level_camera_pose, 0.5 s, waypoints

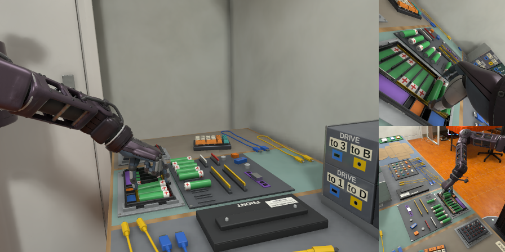R -101 261 593, 7 100 2, 97 -7 25, 41, tips 13 3 105, 13 75 105, 5 37 53, -9 35 47, -18 35 42. Base. Camera 290, -1 22 98, 100 5 0
R475565398507600502597493525041t500500500i500500500m500500500r500500500l500500500 B500500500

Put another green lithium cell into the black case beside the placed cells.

R474567398500600500597500525026t501515500i501485500m500500501
